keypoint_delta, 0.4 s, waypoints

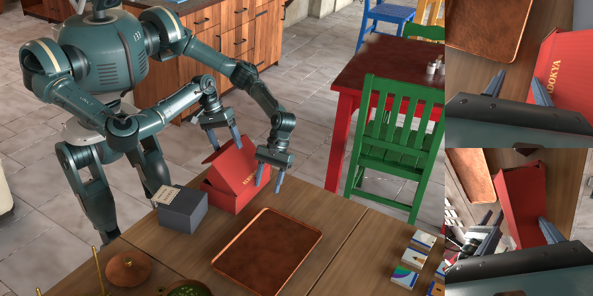R 16 781 1177, 35 91 -22, -77 42 49, 80. L 139 879 1099, -22 90 -37, -85 1 52, 55. Base. Camera 942, 0 56 83, 100 0 0

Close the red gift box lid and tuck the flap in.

R502525499482510511516491490 L494502502500500502500500501 B500500500
